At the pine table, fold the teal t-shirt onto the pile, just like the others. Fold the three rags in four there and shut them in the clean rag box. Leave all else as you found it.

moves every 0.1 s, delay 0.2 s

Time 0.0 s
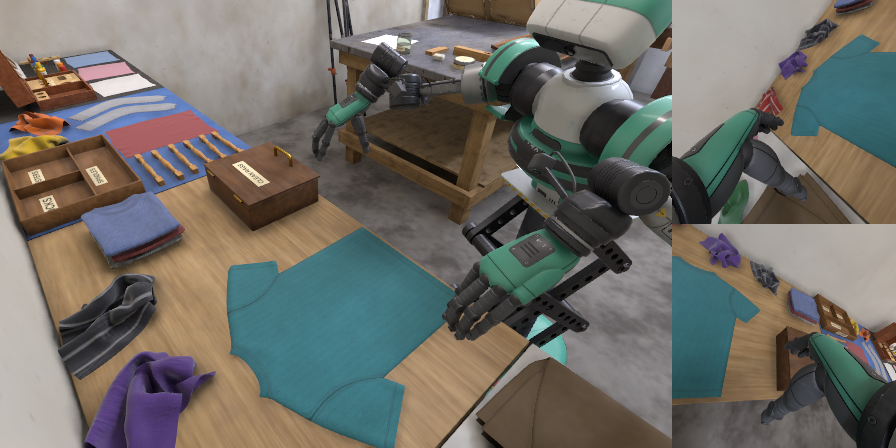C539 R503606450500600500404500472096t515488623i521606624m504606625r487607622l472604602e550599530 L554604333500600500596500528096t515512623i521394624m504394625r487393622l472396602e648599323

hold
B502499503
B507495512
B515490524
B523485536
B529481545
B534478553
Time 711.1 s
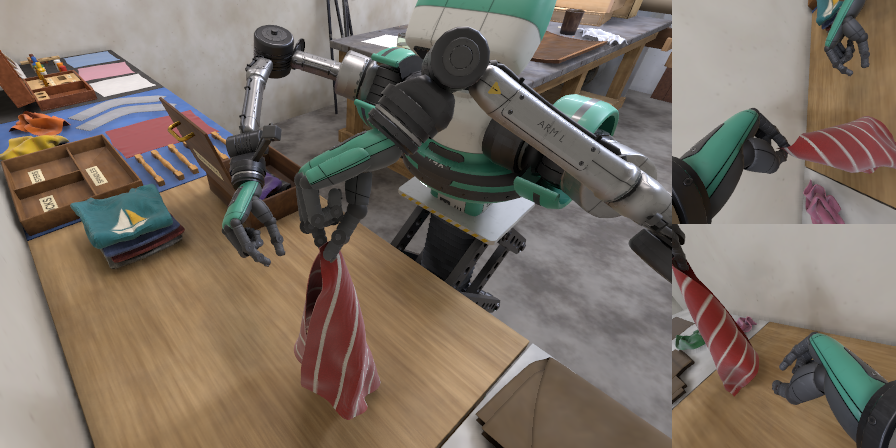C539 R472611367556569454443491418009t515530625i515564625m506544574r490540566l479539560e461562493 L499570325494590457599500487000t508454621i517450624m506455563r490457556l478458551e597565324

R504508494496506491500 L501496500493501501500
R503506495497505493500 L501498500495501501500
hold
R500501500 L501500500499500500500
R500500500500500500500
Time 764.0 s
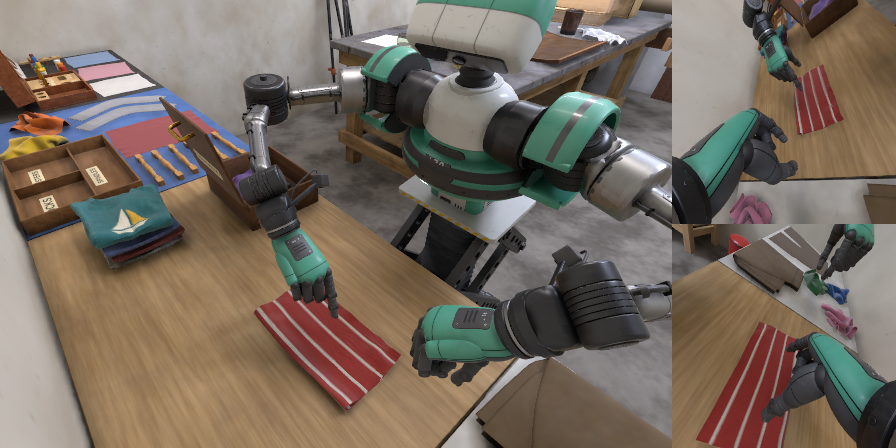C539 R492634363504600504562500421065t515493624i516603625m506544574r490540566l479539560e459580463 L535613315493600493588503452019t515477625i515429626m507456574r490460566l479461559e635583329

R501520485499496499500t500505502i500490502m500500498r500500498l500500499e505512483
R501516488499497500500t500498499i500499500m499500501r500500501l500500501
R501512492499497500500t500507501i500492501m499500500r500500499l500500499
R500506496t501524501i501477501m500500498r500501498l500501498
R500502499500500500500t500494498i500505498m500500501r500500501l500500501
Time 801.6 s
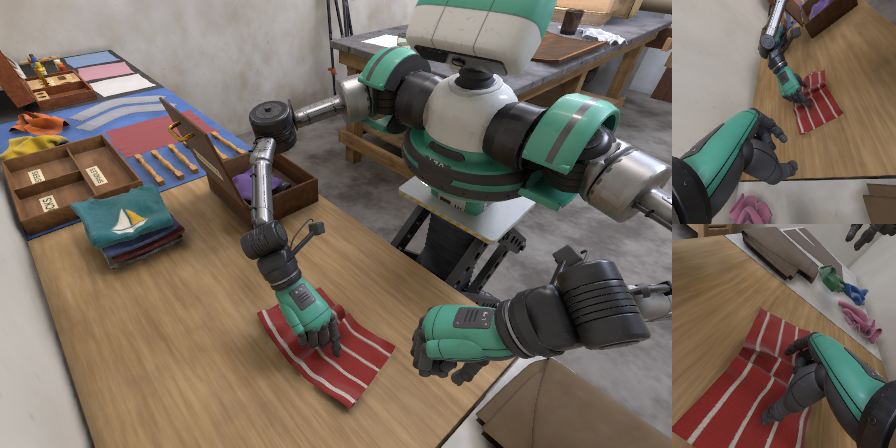C539 R493654356505600503569499427067t515488623i515596626m506544574r490541566l479539560e463592453 L535613315493600493588503452019t515477625i515429626m507456574r490460566l479461559e635584329

hold
Ri501498500
hold
Ri501499500
hold
Ri500498501
hold
Ri501497501
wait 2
Ri500498500
Ri500499500
hold
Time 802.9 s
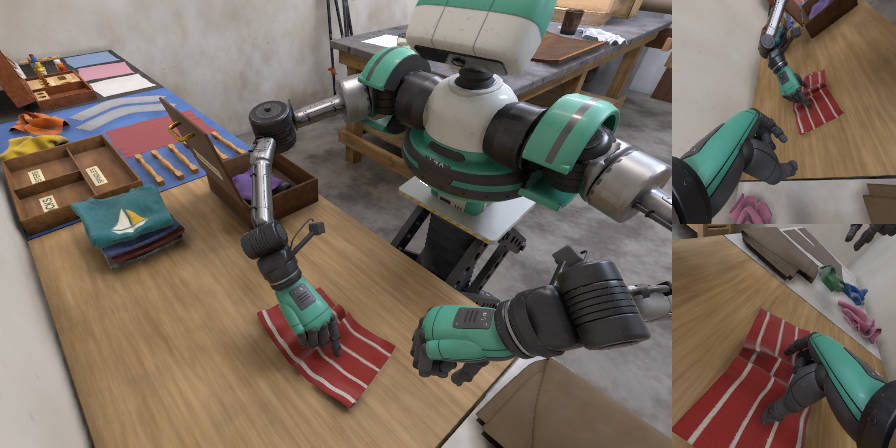C539 R493654356505600503569499427067t515488623i515596626m506544574r490541566l479539560e463592453 L535613315493600493588503452019t515477625i515429626m507456574r490460566l479461559e635584329

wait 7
R500498500t500507501i500498501
R500494500i500499500
R501490499t500507502i500497500
R501488498t500511502i500491500m500500498r500500498l500500498
R501489498500499500500t500503500i500502499m500500501r500500501l501500500
R501491498t500511501i500493501m500500499r500500499l500500499
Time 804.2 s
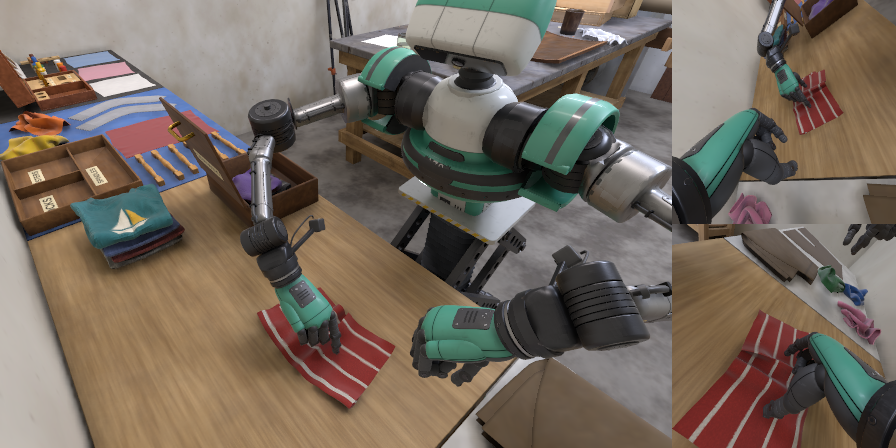C539 R493652356504600504569500427059t515495624i515594626m506544574r490541566l479539560e463591453 L535613315493600494588503452019t515477625i515429626m507456574r490460566l479461559e635584329

R501493498500499500500t500496499i500502499m500500501r500500501l500500501
R501494499500498500500t500500499i500499499
R501494499
R502495499500498500500t500502500i500497500
R502496499t500504500
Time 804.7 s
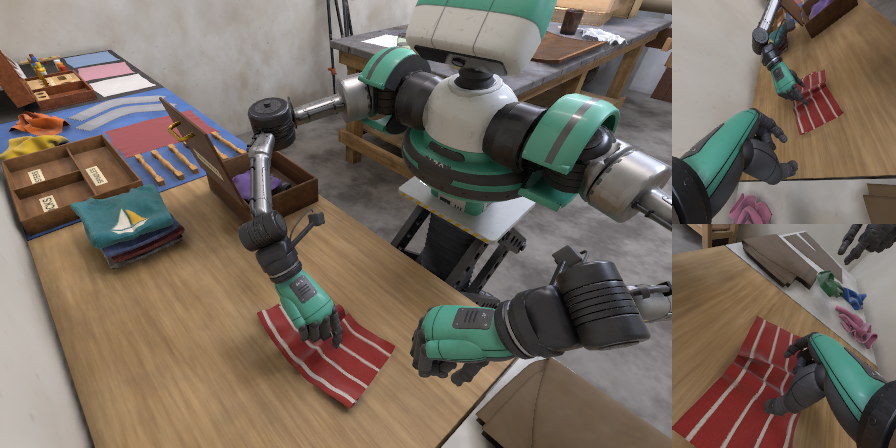C539 R494648355504600504570500429051t515501625i515590625m506544574r490540566l478539559e463590452 L535613315493600493588503452019t515477625i515429626m507456574r490460566l479461559e635584329

R501497498500498501500t500508500i500491500
R501498498t501523499i501477498m500500497r500500497l500500498
R501499498500499500500t500501500i500498500m500500501r499500500l501500500
R501500499t500499500i500503500m500500501r500500501
R502500499t499497500l500500501
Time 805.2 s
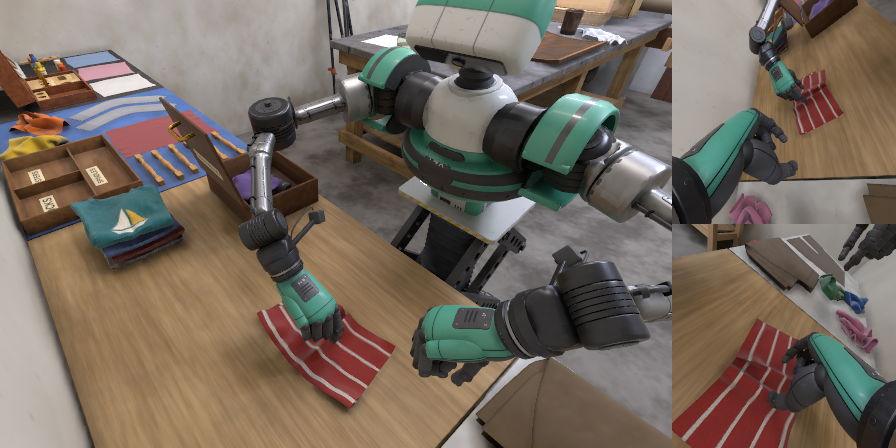C539 R494646354503600504572500431027t515516625i516573625m506544573r490540564l478539558e464589450 L535613315493600493588503452019t515477625i515429626m507456574r490460566l479461559e635584329

R502500499t500502500
R502500498t500501500i499498500
Rt501503500i500497500
R501499499t500509499i500492499m500500498r500500498l501500499
R501499499t500502500i500498500m499500500r499500500l501500500
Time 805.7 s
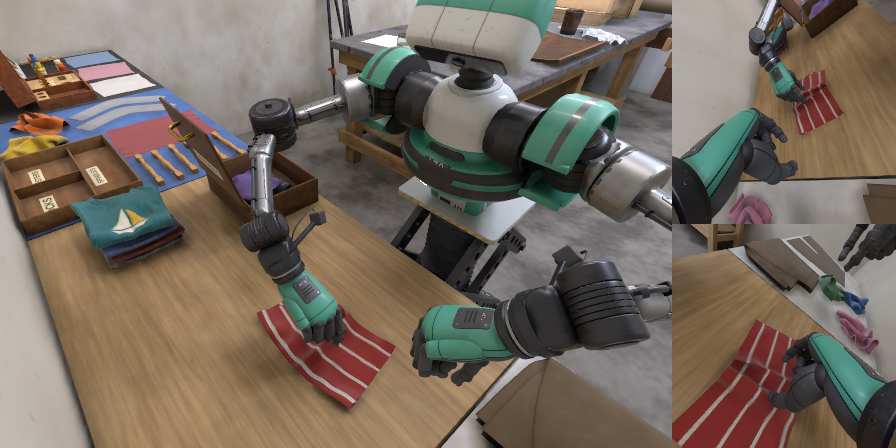C539 R495646353503600504573500431034t515513625i515580625m506544574r490540566l478539559e464589449 L535613315493600493588503452019t515477625i515429626m507456574r490460566l479461559e635584329

Ri500502500m500500501r500500501
Rt500496500r500500501l500500501
Rt500498500
R500501500
R500504500
R501508500
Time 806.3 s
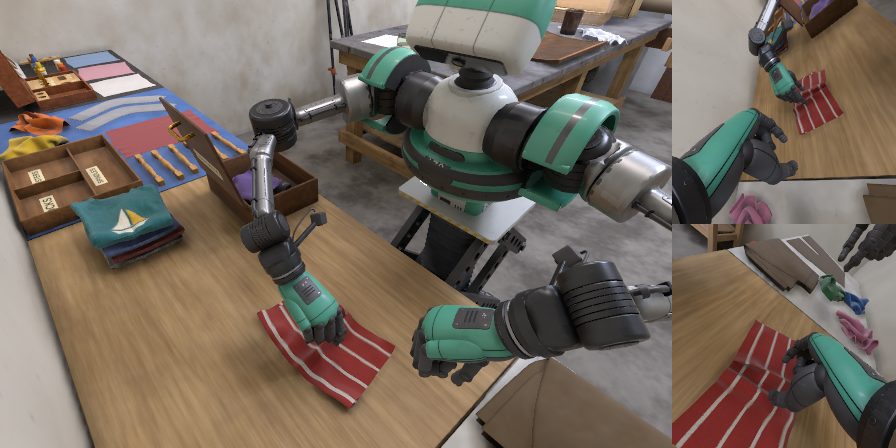C539 R495646353503600504573500431031t515515624i515578625m506544575r490540566l479539560e464589449 L535613315493600493588503452019t515477625i515429626m507456574r490460566l479461559e635584329

R501510500e501501498
R500510500500499500500
R500509500
R501509500
R500505500
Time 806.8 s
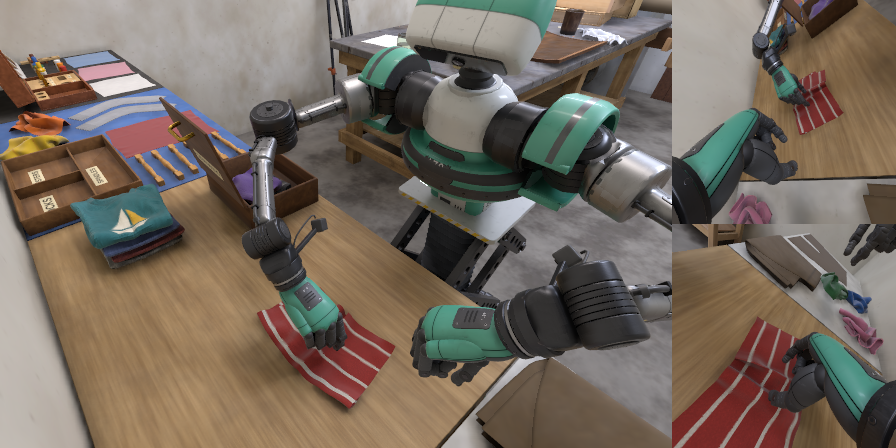C539 R496650352503600504573500432031t515515625i515578625m506544575r490540566l479539560e465590448 L535613315493600493588503452019t515477625i515429626m507456574r490460566l479461559e635584329

hold
hold
hold
R501501501
R501503501
R500504500
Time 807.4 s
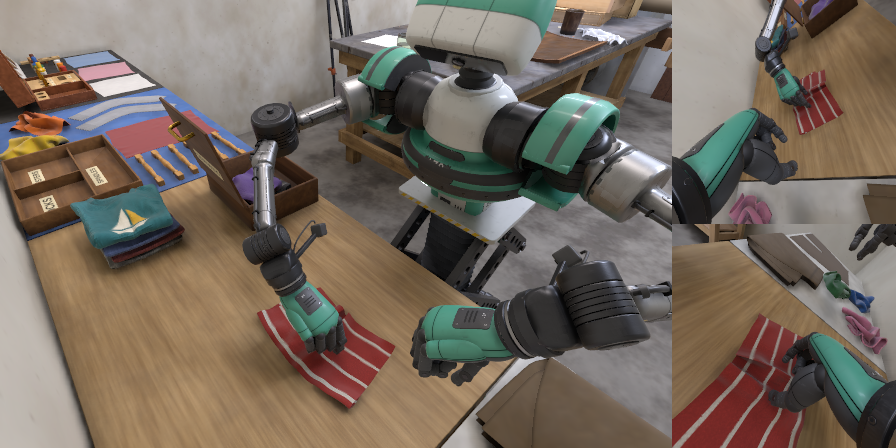C539 R496652352503600504573500432031t515515625i515578625m506544575r490540566l479539560e465592448 L535613315493600493588503452019t515477625i515429626m507456574r490460566l479461559e635584329

R500504500
R500504500
R500504500
R500505501
hold
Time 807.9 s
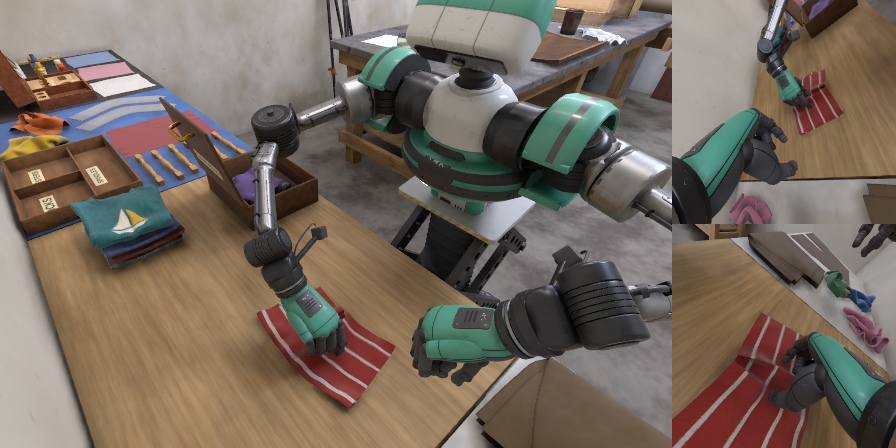C539 R496654353504600504573500432031t515515625i515578625m506544575r490540566l479539560e465593448 L535613315493600493588503452019t515477625i515429626m507456574r490460566l479461559e635584329

Ri500501501
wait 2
Rt500501500
Ri500502501
Ri499502500
hold
Ri500503500
Ri500503500
R500505500501501500500
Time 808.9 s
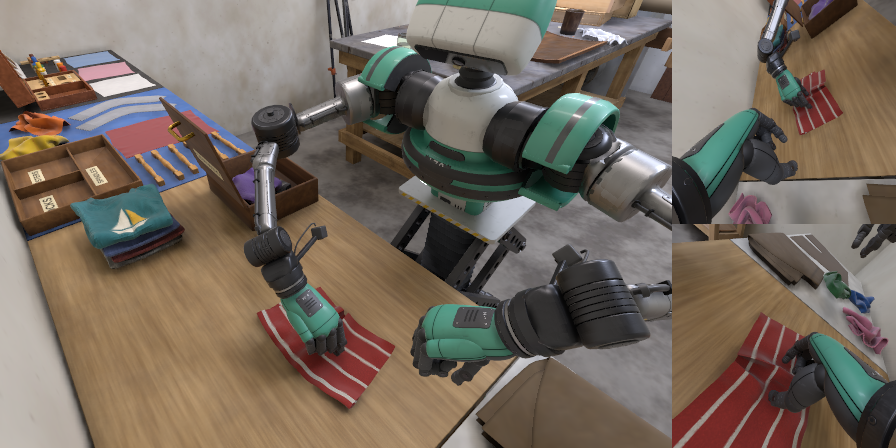C539 R496654353504600503573499432031t515514624i515578625m506544575r490540566l479539560e465593448 L535613315493600493588503452019t515477625i515429626m507456574r490460566l479461559e635584329

hold
R500504500t500502500i500499500
Rt501513498i501488498m500500498r500500499l500500499
Rt502525495i502476495m500500497r500500497l501500497
R499504501t503532492i504470492m500500497
R500504501t502525493i503478493m500500497r500500497l501500497
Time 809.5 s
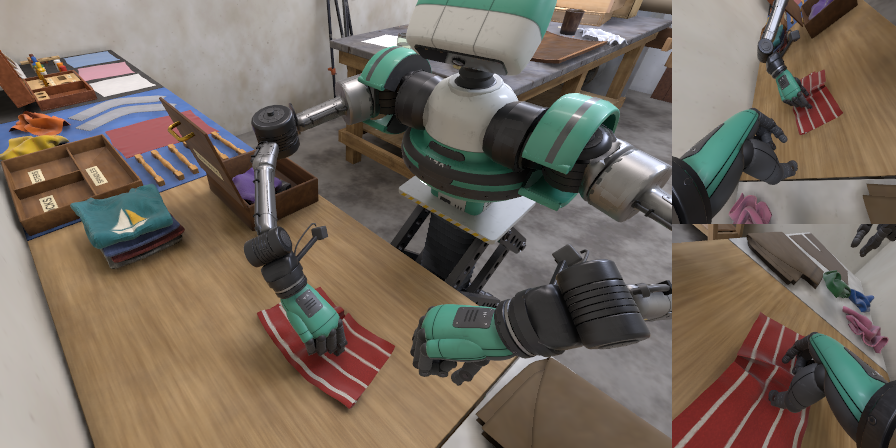C539 R496654352504600504573500431028t515517624i515576625m506544574r490540566l479539560e465593448 L535613315493600493588503452019t515477625i515429626m507456574r490460566l479461559e635584329

Rt500509498i500493499m500500497r500500497l501500497
Rt499502500i499499501m500500497r500500497
R500504500t499500501i499501501m500500497r500500497l500500498
Rt499498502i499502502m500500497r500500497l500500498
Rt499497502i499503502m500500497l500501498
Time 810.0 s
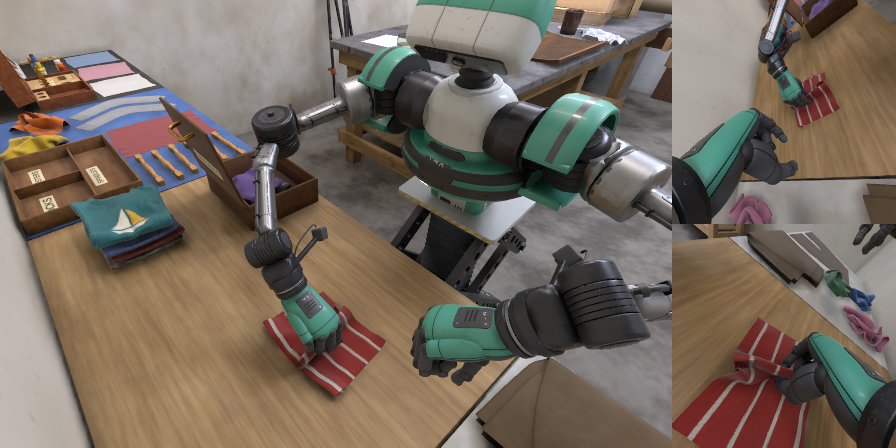C539 R496655353504600504573500431000t516538621i517555622m507544569r490540561l480539555e465593448 L535613315493600493588503452019t515477625i515429626m507456574r490460566l479461559e635584329

Rt499495502i499504502m500500499l500500499
Rt499491502i499509502m500500502r500500502l500500502
Rt499486502i499514502m500500504r500500506l500499505
Rt499486502i499515502
Rt498486502i498514502r500500503
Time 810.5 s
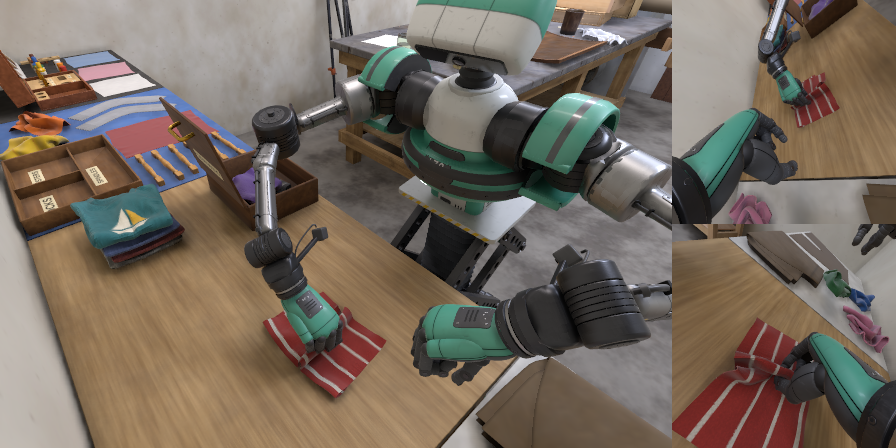C539 R496655352504600504573500431000t517537622i516556623m507544566r491540559l479539553e465593448 L535613315493600493588503452019t515477625i515429626m507456574r490460566l479461559e635584329

R499505502t498488502i498512502m499500502r500500502l500500502
Rt498489502i498511502
R500505501t499490502i499510502m500500502r499500502
R500505501t500500501i500503501m500500503
Rt501511498i501493499m500500502r500501500
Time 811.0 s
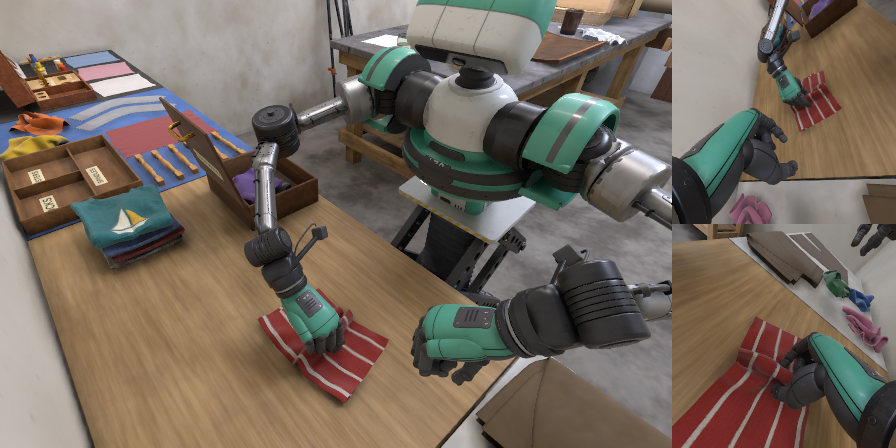C539 R496654353504600503573500431018t515524624i515569625m506544571r491540565l479539559e465593448 L535613315493600493588503452019t515477625i515429626m507456574r490460566l479461559e635584329

R499505501t501520495i502484496m500500498r500500497l501501498
Rt502523493i503479494
Rt503526490i504475490m500500497r500500497l501501497
Rt502518493i503484493m500500497r500500497
R501502501t501512496i501488496m500500497r500500497l500500498
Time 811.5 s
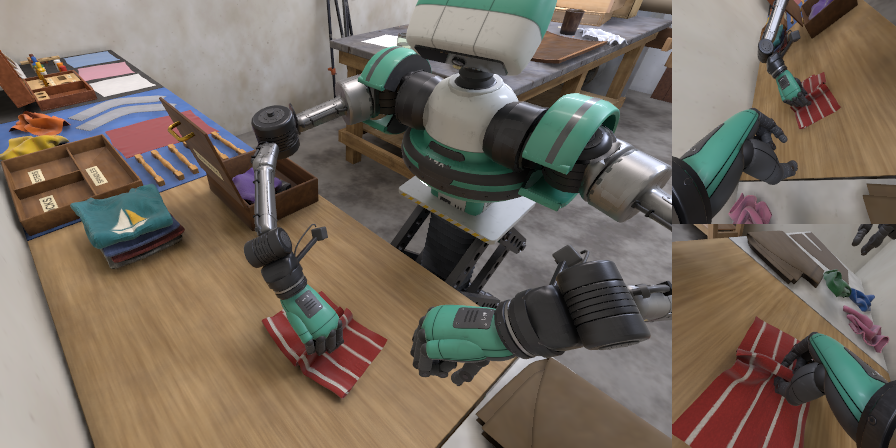C539 R496655353504600504573500431000t516539621i517557622m506544571r490540564l479539557e465593448 L535613315493600493588503452019t515477625i515429626m507456574r490460566l479461559e635584329

R501503501t500508498i500491498m500500497r500500497l500500498
R501504501t499504499i499495499m500500497r500500497l500500498
Rt500502500i500498500m500500497l500501498
Rt500501500m500500499l500500499
R499505500t499497502i499502502m500500502r500500502l500500502
